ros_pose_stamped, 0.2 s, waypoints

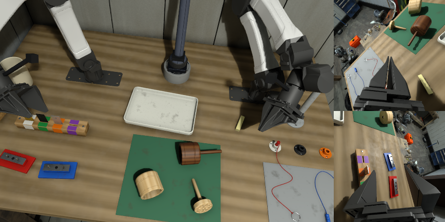R 323 -365 131, 56 63 -54, 72 -5 69, 75. L 286 255 133, 76 -36 -54, -64 -55 -54, 4. Camera 704 7 741, -58 -3 -81, -11 99 5
right_pose: {position: {x: 0.3226, y: -0.3653, z: 0.1306}, orientation: {x: 0.544, y: 0.689, z: 0.478, w: 0.027}}
right_gripper: {position: 0.0750}
left_pose: {position: {x: 0.2859, y: 0.2546, z: 0.1327}, orientation: {x: -0.742, y: 0.471, z: -0.474, w: 0.061}}
left_gripper: {position: 0.0038}

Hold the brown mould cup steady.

right_pose: {position: {x: 0.3269, y: -0.3298, z: 0.1503}, orientation: {x: 0.427, y: 0.776, z: 0.460, w: 0.063}}
left_pose: {position: {x: 0.2873, y: 0.2439, z: 0.1316}, orientation: {x: -0.667, y: 0.584, z: -0.454, w: 0.091}}
